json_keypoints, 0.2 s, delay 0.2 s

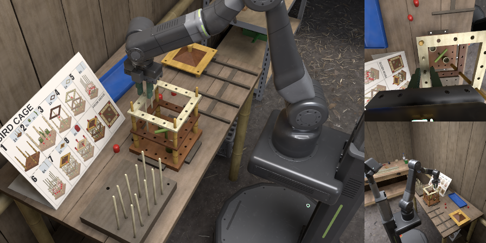R 535 147 175, -1 3 -100, -100 0 1, 25. Base. Camera 10 929 1081, 30 -60 -75, -89 -45 0
{"arm": {"points": [536.1, 144.2, 294.8, 557.6, 147.2, 174.7, 513.1, 147.3, 175.0]}, "base": [0.0, 0.0, 0.000]}

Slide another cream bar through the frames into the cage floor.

{"arm": {"points": [536.3, 144.3, 300.5, 557.8, 147.3, 180.4, 513.3, 147.5, 180.6]}, "base": [0.0, -0.1, 0.000]}
